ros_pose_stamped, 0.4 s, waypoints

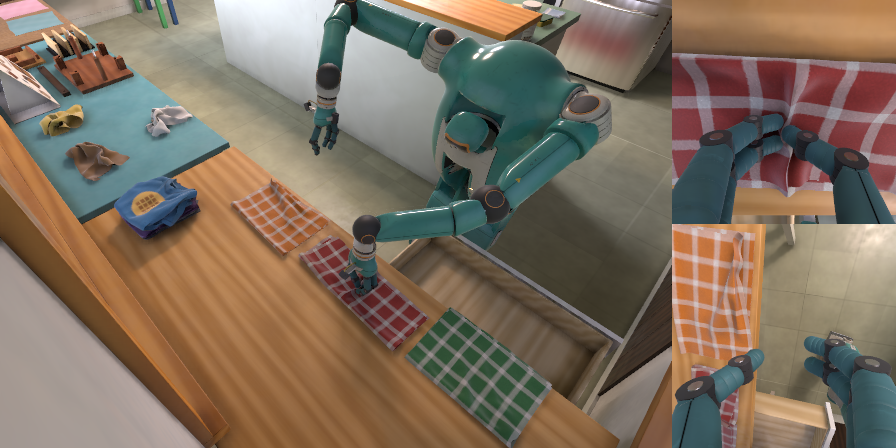R 410 -335 957, 15 2 -99, -95 -28 -15, 39, tips 0 -28 146, 12 28 147, -12 28 147. L 587 72 795, 6 0 -100, 6 -100 0, 0, tips 0 6 143, 12 -9 145, -12 -8 144. Base. Camera 1026 530 1761, -41 -53 -74, -79 62 0
right_pose: {position: {x: 0.4098, y: -0.3345, z: 0.9570}, orientation: {x: -0.799, y: 0.596, z: -0.053, w: 0.054}}
right_gripper: {position: 0.0391}
right_thumb: {thumb_x: 0.0000, thumb_y: -0.0285, thumb_z: 0.1457}
right_index: {index_x: 0.0115, index_y: 0.0277, index_z: 0.1468}
right_middle: {middle_x: -0.0115, middle_y: 0.0279, middle_z: 0.1467}
left_pose: {position: {x: 0.5874, y: 0.0717, z: 0.7952}, orientation: {x: -0.999, y: -0.028, z: -0.028, w: 0.001}}
left_gripper: {position: 0.0000}
left_thumb: {thumb_x: 0.0000, thumb_y: 0.0065, thumb_z: 0.1425}
left_index: {index_x: 0.0115, index_y: -0.0088, index_z: 0.1446}
left_middle: {middle_x: -0.0115, middle_y: -0.0079, middle_z: 0.1437}
base: {forward: 0.0000, left: 0.0000, turn_left: 0.000}

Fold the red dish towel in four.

right_pose: {position: {x: 0.4103, y: -0.3346, z: 0.9572}, orientation: {x: -0.799, y: 0.596, z: -0.053, w: 0.054}}
right_gripper: {position: 0.0392}
right_thumb: {thumb_x: 0.0000, thumb_y: -0.0288, thumb_z: 0.1457}
right_index: {index_x: 0.0115, index_y: 0.0278, index_z: 0.1467}
right_middle: {middle_x: -0.0115, middle_y: 0.0280, middle_z: 0.1467}
left_pose: {position: {x: 0.5866, y: 0.0717, z: 0.7911}, orientation: {x: -0.999, y: -0.029, z: -0.027, w: 0.001}}
left_thumb: {thumb_x: 0.0000, thumb_y: -0.0155, thumb_z: 0.1292}
left_index: {index_x: 0.0115, index_y: 0.0092, index_z: 0.1356}
left_middle: {middle_x: -0.0115, middle_y: 0.0087, middle_z: 0.1356}
